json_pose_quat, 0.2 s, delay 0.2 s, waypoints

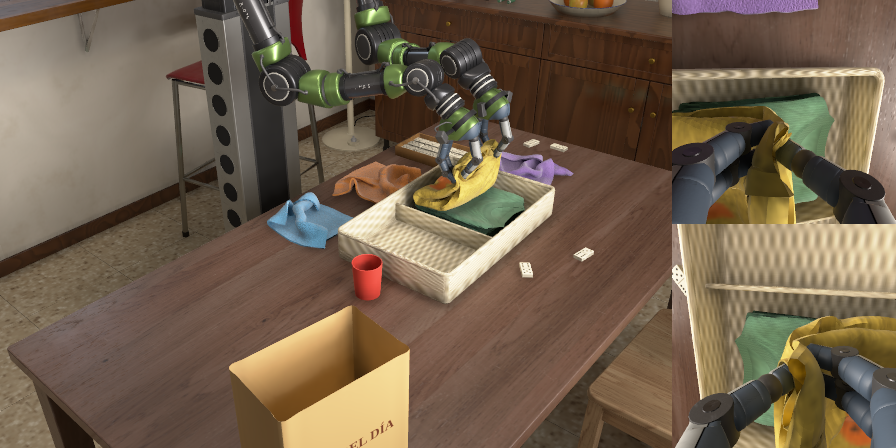R 659 -73 146, 19 -1 -98, -97 -14 -19, 2, tips 0 5 141, 12 23 145, -12 25 145. L 653 72 145, 19 2 -98, 98 -9 19, 0, tips 0 0 143, 12 -14 147, -12 -20 144. Base. Camera 1395 -1301 864, -58 63 -51, 75 66 -4
{"right": {"position": [0.659, -0.073, 0.146], "rotation": [0.061, -0.753, 0.651, -0.076], "gripper": 0.002, "thumb": [0.000, 0.005, 0.141], "index": [0.012, 0.023, 0.145], "middle": [-0.012, 0.025, 0.145]}, "left": {"position": [0.653, 0.072, 0.145], "rotation": [0.059, 0.735, 0.671, 0.077], "gripper": 0.000, "thumb": [0.000, 0.000, 0.143], "index": [0.012, -0.014, 0.147], "middle": [-0.012, -0.020, 0.144]}, "base": [0.000, 0.000, 0.000]}

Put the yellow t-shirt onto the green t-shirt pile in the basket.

{"right": {"position": [0.682, -0.074, 0.113], "gripper": 0.000, "thumb": [0.000, 0.024, 0.126], "index": [0.012, 0.002, 0.138], "middle": [-0.012, 0.006, 0.139]}, "left": {"position": [0.676, 0.072, 0.113], "rotation": [0.057, 0.735, 0.671, 0.076], "thumb": [0.000, -0.024, 0.126], "index": [0.012, 0.014, 0.134], "middle": [-0.012, -0.007, 0.139]}}
